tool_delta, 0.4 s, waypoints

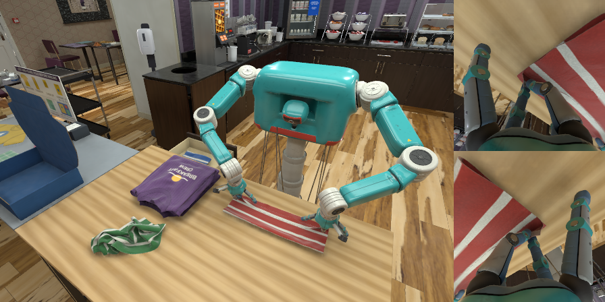R 40 764 791, 17 94 30, 47 -34 81, 0, tips 0 -4 125, 85 0 118, 0 3 127, -76 0 122. L 359 763 613, 16 94 30, -46 34 -82, 0, tips 0 2 123, 78 0 121, 0 -6 128, -82 0 120. Base. Camera 1590, -1 55 84, 100 2 0

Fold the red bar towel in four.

R500499498500500499500t500527479i500500500m500458465r500500500 L500501499499499501500t500476481i497500501m500544464r496500497
